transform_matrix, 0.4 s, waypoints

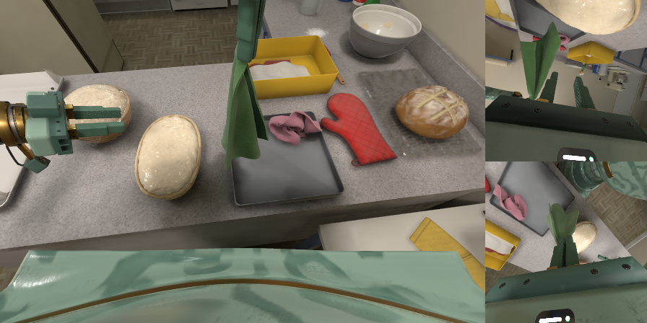R 379 -6 382, -9 9 -99, -89 45 12, 3. L 376 250 241, 42 -81 -40, 89 46 0, 31. Base. Head 0 60. Camera 104 0 550, 50 0 -87, 0 -100 0
right matrix: -0.454 -0.886 -0.089 0.379 -0.890 0.447 0.093 -0.006 -0.043 0.121 -0.992 0.382; gripper: 0.003
left matrix: -0.188 0.887 0.421 0.376 0.358 0.461 -0.812 0.250 -0.915 -0.002 -0.404 0.241; gripper: 0.031
base: 0.000 0.000 0.000
head: 0.002 1.048

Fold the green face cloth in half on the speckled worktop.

right matrix: -0.189 -0.982 -0.028 0.381 -0.981 0.187 0.043 -0.007 -0.037 0.035 -0.999 0.382; gripper: 0.000
left matrix: -0.189 0.887 0.421 0.376 0.358 0.461 -0.812 0.250 -0.914 -0.003 -0.405 0.241
